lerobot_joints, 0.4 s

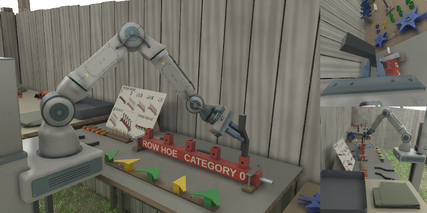R joints 24 42 -22 103 19 -17 53, 550 -495 204, 45 -71 -54, -77 0 -64, 15. Torso joints 523. Base. Camera -464 -931 552, 75 63 -22, 65 -76 2
{"j1.pos": 24.4, "j2.pos": 41.8, "j3.pos": -22.1, "j4.pos": 102.9, "j5.pos": 18.6, "j6.pos": -17.4, "j7.pos": 53.0, "grip.pos": 14, "t1.pos": 523.0, "forward.pos": 0.0, "left.pos": 0.0, "turn_left.pos": 0.0}

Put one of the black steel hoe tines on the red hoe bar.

{"j1.pos": 25.4, "j2.pos": 44.7, "j3.pos": -20.7, "j4.pos": 103.2, "j5.pos": 17.7, "j6.pos": -21.0, "j7.pos": 54.5, "grip.pos": 0, "t1.pos": 522.8, "forward.pos": 0.0, "left.pos": 0.0, "turn_left.pos": 0.0}
